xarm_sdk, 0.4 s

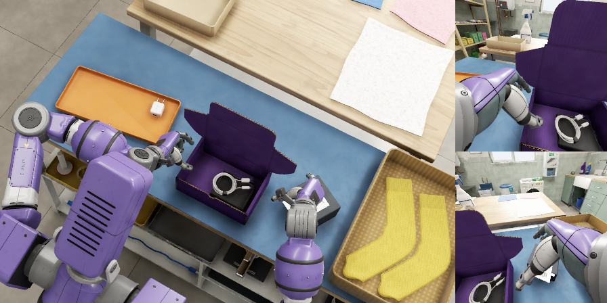R 590 -318 1003, 24 52 -82, 91 -42 0, 72, tips 15 -12 123, 15 105 124, 6 43 74, -10 41 66. L 575 -11 906, 31 -54 -78, -89 -46 -3, 43, tips 15 -7 125, 15 -86 126, 6 -44 74, -10 -40 66. Base. Camera -156 -406 2560, 43 16 -89, 48 -87 7
right.set_servo_cartesian([589.9, -318.4, 1003.2, -179.9, -35.0, 65.2])
right.set_gripper_position(635)
right.move_thumb(15.1, -12.3, 123.0)
right.move_index(15.0, 105.4, 123.6)
right.move_middle(6.0, 43.5, 74.5)
right.move_ring(-10.1, 40.6, 66.5)
left.set_servo_cartesian([575.0, -10.8, 905.7, -177.8, -38.5, -63.8])
left.set_gripper_position(379)
left.move_thumb(15.1, -7.2, 124.6)
left.move_index(14.8, -86.2, 125.6)
left.move_middle(6.2, -43.9, 73.9)
left.move_ring(-9.9, -40.3, 65.6)
base.move(0.0, 0.0, 0.0)

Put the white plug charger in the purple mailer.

right.set_servo_cartesian([589.8, -318.5, 1003.2, -179.9, -34.9, 65.2])
right.move_thumb(14.9, -12.0, 123.1)
right.move_index(14.9, 105.7, 124.2)
right.move_middle(6.0, 43.5, 74.4)
right.move_ring(-9.6, 40.0, 67.1)
left.set_servo_cartesian([579.8, 55.7, 897.1, -177.5, -40.3, -47.2])
left.set_gripper_position(301)
left.move_thumb(15.2, -15.6, 124.4)
left.move_index(15.3, -77.4, 125.5)
left.move_middle(6.3, -43.5, 73.4)
left.move_ring(-9.9, -40.1, 65.4)
base.move(0.0, -0.1, 0.0)
